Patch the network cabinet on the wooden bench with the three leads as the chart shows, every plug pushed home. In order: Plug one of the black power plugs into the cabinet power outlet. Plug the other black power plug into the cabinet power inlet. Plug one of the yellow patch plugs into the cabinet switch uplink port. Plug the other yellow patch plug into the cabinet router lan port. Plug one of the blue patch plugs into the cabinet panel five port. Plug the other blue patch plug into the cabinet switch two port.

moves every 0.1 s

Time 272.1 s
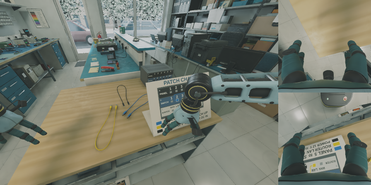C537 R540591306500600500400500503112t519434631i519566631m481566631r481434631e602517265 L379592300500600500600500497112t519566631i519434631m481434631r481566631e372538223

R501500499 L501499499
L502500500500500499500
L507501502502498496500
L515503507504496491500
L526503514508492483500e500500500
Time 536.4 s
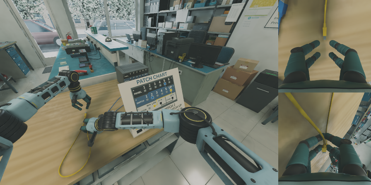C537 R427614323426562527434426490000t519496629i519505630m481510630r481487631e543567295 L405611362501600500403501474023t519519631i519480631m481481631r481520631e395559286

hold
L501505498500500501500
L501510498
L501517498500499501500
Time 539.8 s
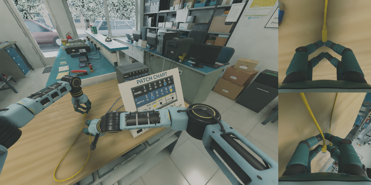C537 R434611318430566527430429492000t519496629i519505630m481510630r481487631e549564296 L407617358500600500404500474001t519508630i519491630m481495630r481505630e392562282

R550478462496503489500e532475504 L525465450500503500500
R551478461496503488500e532471503 L529466444500503500500
R552479462496503488500 L531469443500504500500
R554482466496503487500 L535474443500504500500
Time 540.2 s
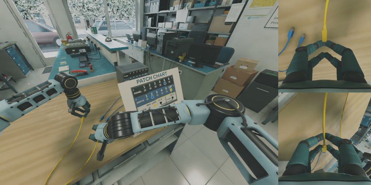C537 R453602305441576526421439498000t519496629i519505630m481510630r481487631e560555298 L417604340499600502403499478001t519508630i519491630m481495630r481505630e382557273

R557484472495503487500 L540478445499505500500e487493481
R561488480495503487500 L544483445499505499500
R564492486495503487500 L547486446499505499500
R566495489495503487500 L548489446499505499500
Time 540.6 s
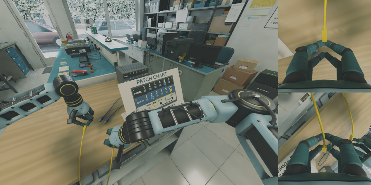C537 R473599298452585524413450503000t519496629i519505630m481510630r481487631e573549296 L431600322499600503401500483001t519508630i519491630m481495630r481505630e378556267

R567495491495503487500 L548489446499505500500
R567496491495503487500 L549489447499505500500
R567496492495503487500 L551490450499505500500
R566497497495503486500 L555492459499506499500
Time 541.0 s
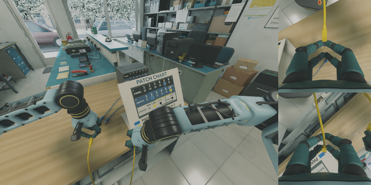C537 R495598296465591521408463509000t519496629i519505630m481510630r481487631e588546289 L447596305499600504401499489001t519508630i519491630m481495630r481505630e380556269

R565497503495503486500e539492473 L560494470500506499500e531497542
R563498513495504486500 L566497480500505499500e543497549
R561498521495504485500 L570498487500505499500e553495552
R561499527495504485500 L572499490500505499500
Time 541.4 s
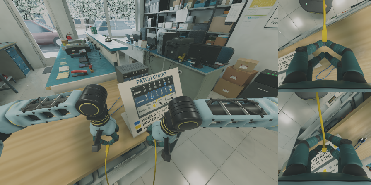C537 R515597300480597517403478514000t519496629i519505630m481510630r481487631e601544280 L468595299499600504400499495001t519508630i519491630m481495630r481505630e392555284

R560499529495504485500 L572499491500505499500i500534476
R558499529495504485500 L570500491501505499500
R555499527495503486500 L566500492501505499500
R544499522496503489500e507496491 L553500493501504499500
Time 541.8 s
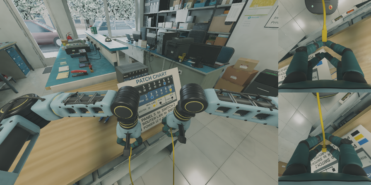C537 R534597309496599512402494518000t519496629i519505630m481510630r481487631e607544274 L490595296499600504400499500001t519508630i519491630m481495630r481505630e413553297

R531499516498502492500e505497494 L538499495501503499500
R517499509 L522499496
R507499503500501497500
hold
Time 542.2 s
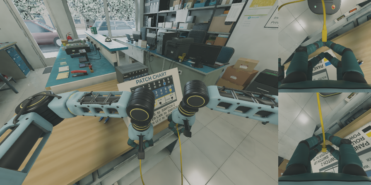C537 R541598313501599510402499520000t519496629i519505630m481510630r481487631e608544272 L498595295499600505400499502001t519508630i519491630m481495630r481505630e423553300

hold
R499499500500500499500
hold
hold
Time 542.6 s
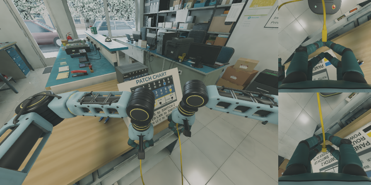C537 R541598313502599510402500520000t519496629i519505630m481510630r481487631e608544272 L498595295500600505400500502001t519508630i519491630m481495630r481505630e423553300

hold
R500500498
L499500499
L497500499
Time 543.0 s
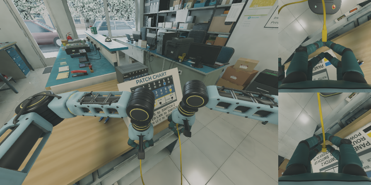C537 R541598313502599510402500520000t519496629i519505630m481510630r481487631e608544272 L498595295500600505400500502001t519508630i519491630m481495630r481505630e423553300

hold
hold
hold
hold
R499499499
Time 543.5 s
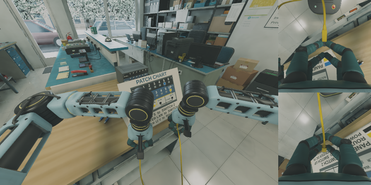C537 R541598313502599510402500520000t519496629i519505630m481510630r481487631e608544272 L498595295500600505400500502001t519508630i519491630m481495630r481505630e423553300

hold
Lt500480489i500534475
B500498501
B499496503
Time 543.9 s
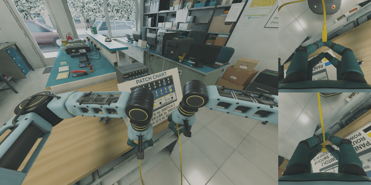C537 R541598313502599510402500520000t519496629i519505630m481510630r481487631e608544272 L498595295500600505400500502001t519508630i519491630m481495630r481505630e423553300

B499495504
B499494505
B499493505
B499492506
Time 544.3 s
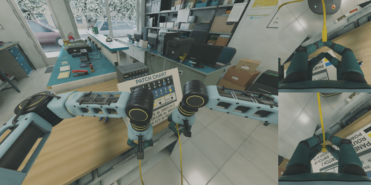C537 R541598313502599510402500520000t519496629i519505630m481510630r481487631e608544272 L498595295500600505400500502001t519508630i519491630m481495630r481505630e423553300

B498491507
B498490508
B498490508
B498489508
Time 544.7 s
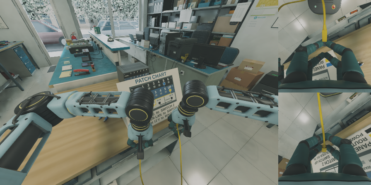C537 R541598313502599510402500520000t519496629i519505630m481510630r481487631e608544272 L498595295500600505400500502001t519508630i519491630m481495630r481505630e423553300

B498489508
B498489508
B499490508
B499490508
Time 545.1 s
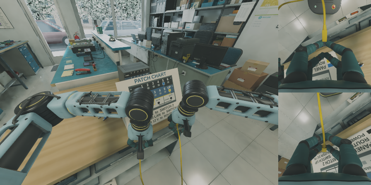C537 R541598313502599510402500520000t519496629i519505630m481510630r481487631e608544272 L497595295500600505400500502001t519508630i519491630m481495630r481505630e423553300

B498491507
B498492506
B499493506
R499499499 B499493505
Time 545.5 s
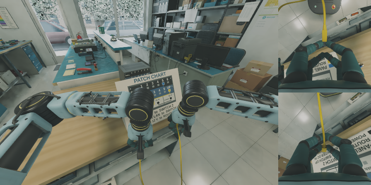C537 R541598313502599510402500520000t519496629i519505630m481510630r481487631e608544272 L497595295500600505400500502001t519508630i519491630m481495630r481505630e423553300

L499500500 B499495504
B499496503
hold
hold
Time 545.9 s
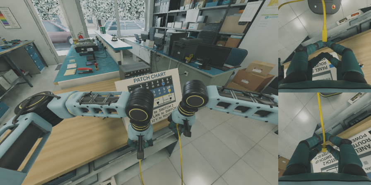C537 R541598313502599510402500520000t519496629i519505630m481510630r481487631e608544272 L498595296500600505400500502001t519508630i519491630m481495630r481505630e423553300

B500499501
B500498502
B500497503
B499495503
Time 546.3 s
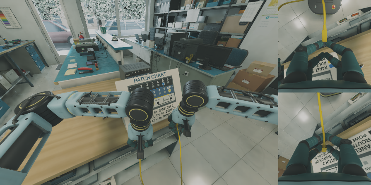C537 R541598313502599510402500520000t519496629i519505630m481510630r481487631e608544272 L498595296500600505400500502001t519508630i519491630m481495630r481505630e423553300

B499494504
B499493505
B498492506
B498491507
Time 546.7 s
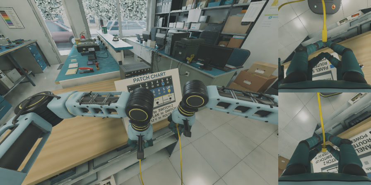C537 R541598313502599510402500520000t519496629i519505630m481510630r481487631e608544272 L498595295500600505400500502001t519508630i519491630m481495630r481505630e423553299

B498490508
B499490508
B498489508
B498489508
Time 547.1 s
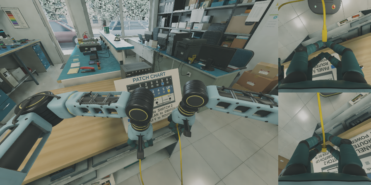C537 R541598313502599510402500520000t519496629i519505630m481510630r481487631e608544272 L498595296500600505400500502001t519508630i519491630m481495630r481505630e423553300

B498489508
B499490508
B498490508
Lt500480490i500535474 B498491507
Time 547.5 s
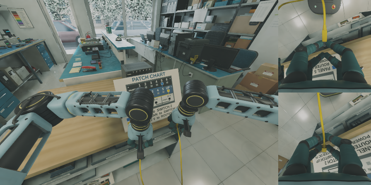C537 R541598313502599510402500520000t519496629i519505630m481510630r481487631e608544272 L498595296500600505400500502001t519508630i519491630m481495630r481505630e423553300

B498492506
B499493506
B499493505
B499495504
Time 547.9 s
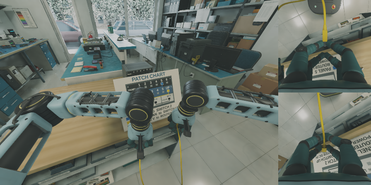C537 R541598313502599510402500520000t519496629i519505630m481510630r481487631e608544272 L498595296500600505400500502001t519509630i519492630m481495630r481505630e423553300

B499496503
hold
hold
B500499501
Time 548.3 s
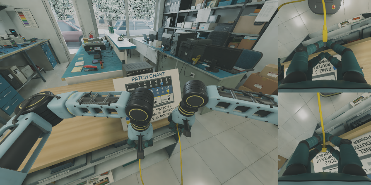C537 R541598313502599510402500520000t519496629i519505630m481510630r481487631e608544272 L497595296500600505400500502001t519509630i519492630m481495630r481505630e423553300

B500498502
B500497503
B499496503
B499494504
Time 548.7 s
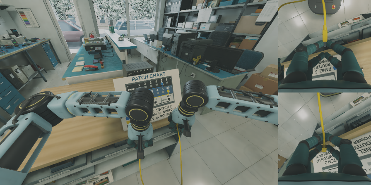C537 R541598313502599510402500520000t519496629i519505630m481510630r481487631e608544272 L498595295500600505400500502001t519509630i519492630m481495630r481505630e423553299

B499493505
B499492507
B498491507
B498490507
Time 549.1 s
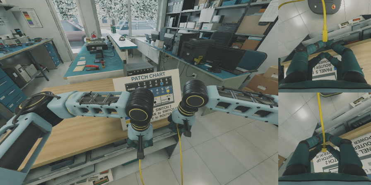C537 R541598313502599510402500520000t519496629i519505630m481510630r481487631e608544272 L498595295500600505400500502001t519509630i519492630m481495630r481505630e423553299

B498490508
Lt500478488i500533475 B498489508
B498489508
B498489508
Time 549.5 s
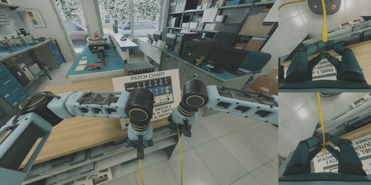C537 R541598313502599510402500520000t519496629i519505630m481510630r481487631e608544272 L498595296500600505400500502001t519509630i519492630m481495630r481505630e423553300

B499490508
B499490508
B498491507
B498491507
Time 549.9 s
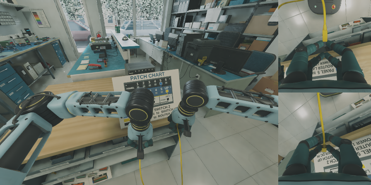C537 R541598313502599510402500520000t519496629i519505630m481510630r481487631e608544272 L498596295500600505400500502001t519509630i519492630m481495630r481505630e423553299

B499492506
B499494505
B499495504
B499496503
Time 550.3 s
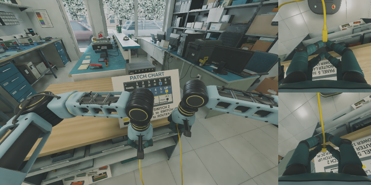C537 R541598313502599510402500520000t519496629i519505630m481510630r481487631e608544272 L497595296500600505400500502001t519509630i519492630m481495630r481505630e422553299

B500497502
hold
hold
B499498502
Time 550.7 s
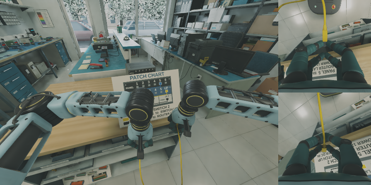C537 R541598313502599510402500520000t519496629i519505630m481510630r481487631e608544272 L498595296500600505400500502001t519509630i519492630m481495630r481505630e423553300

B499497503
B499495504
B499494504
B499493505
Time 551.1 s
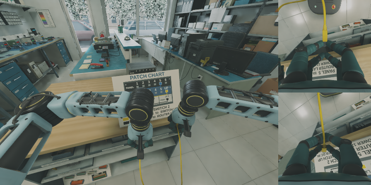C537 R541598313502599510402500520000t519496629i519505630m481510630r481487631e608544272 L498595296500600505400500502001t519509630i519492630m481495630r481505630e423553300

B499492506
B498491507
B498490508
B498490508
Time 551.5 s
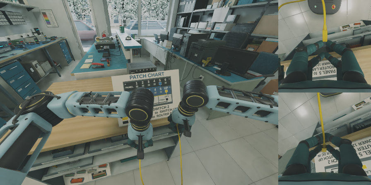C537 R541598313502599510402500520000t519496629i519505630m481510630r481487631e608544272 L498595295500600505400500502001t519509630i519492630m481495630r481505630e423553299

B498489508
B498489508
B499489508
B499490508
